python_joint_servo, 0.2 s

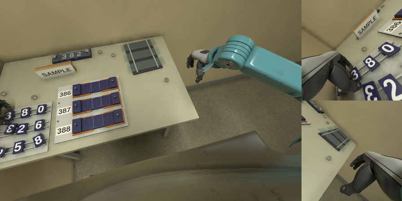R joints 27 59 -34 126 32 -73 50, 455 -289 98, 0 0 -100, 100 0 0, 66, tips 15 6 125, 21 87 125, 4 87 125. L joints 11 45 7 87 49 -58 -6, 492 500 27, 2 0 -100, -100 -3 -2, 32, tips 15 -14 124, 15 -79 125, 6 -44 74. Torso joints 300. Base. Camera 134 -16 556, 46 -12 -88, -25 -97 0
right.servo_j([0.469, 1.034, -0.585, 2.193, 0.567, -1.279, 0.864])
right.gripper.move(0.066)
right.move_thumb(0.015, 0.006, 0.125)
right.move_index(0.021, 0.087, 0.125)
right.move_middle(0.004, 0.087, 0.125)
left.servo_j([0.199, 0.792, 0.115, 1.512, 0.847, -1.018, -0.107])
left.gripper.move(0.032)
left.move_thumb(0.015, -0.014, 0.124)
left.move_index(0.015, -0.079, 0.125)
left.move_middle(0.006, -0.044, 0.074)
torso.move(0.300)
base.move(0.000, 0.000, 0.000)

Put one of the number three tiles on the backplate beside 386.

right.move_index(0.021, 0.088, 0.125)
left.gripper.move(0.033)
left.move_thumb(0.015, -0.015, 0.124)
